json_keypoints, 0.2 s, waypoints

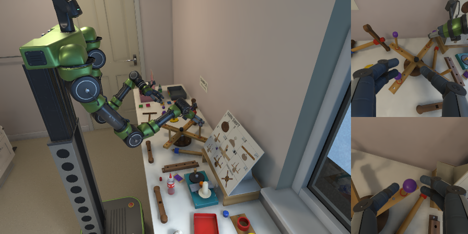R 694 44 211, 69 0 -72, 26 -93 25, 39, tips 0 -28 146, 12 28 146, -12 28 146. L 469 226 320, 74 -16 -65, -20 -98 0, 40, tips 0 29 145, 12 -28 147, -12 -28 146. Base. Camera 279 -1128 996, 18 84 -51, 98 -22 -2
{"right": {"points": [610.8, 44.2, 297.4, 685.8, 72.1, 203.2, 701.4, 16.7, 217.9], "thumb": [0.0, -28.4, 145.5], "index": [11.5, 28.2, 146.5], "middle": [-11.5, 28.0, 146.4]}, "left": {"points": [379.8, 244.3, 397.6, 463.0, 196.1, 319.7, 475.3, 255.0, 319.7], "thumb": [0.0, 28.9, 145.3], "index": [11.5, -28.3, 146.6], "middle": [-11.5, -28.3, 146.2]}, "base": [0.0, 0.0, 0.000]}

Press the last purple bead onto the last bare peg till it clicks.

{"right": {"points": [592.9, 30.0, 320.6, 669.0, 59.2, 227.7, 684.4, 3.6, 241.8], "thumb": [0.0, -28.1, 145.7], "index": [11.5, 27.6, 146.5], "middle": [-11.5, 28.2, 146.5]}, "left": {"points": [386.3, 271.0, 376.1, 473.0, 231.6, 296.2, 479.0, 296.6, 297.4], "thumb": [0.0, 31.5, 145.3], "index": [11.5, -31.1, 146.6], "middle": [-11.5, -31.0, 146.2]}, "base": [0.0, -0.1, 0.000]}
